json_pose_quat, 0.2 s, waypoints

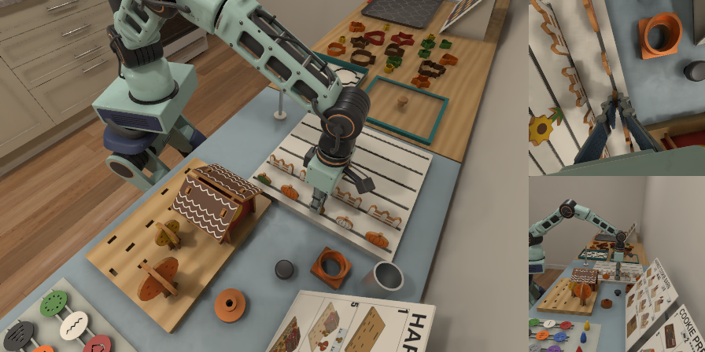R 569 -268 48, 0 0 -100, -38 -93 0, 7. Base. Camera 512 -628 609, -12 60 -79, 98 21 0
{"arm": {"position": [0.569, -0.268, 0.048], "rotation": [0.002, 0.981, -0.193, -0.001], "gripper": 0.007}, "base": [0.000, 0.000, 0.000]}

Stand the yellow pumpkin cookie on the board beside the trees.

{"arm": {"position": [0.569, -0.268, 0.063], "rotation": [-0.003, 0.982, -0.189, 0.001]}}
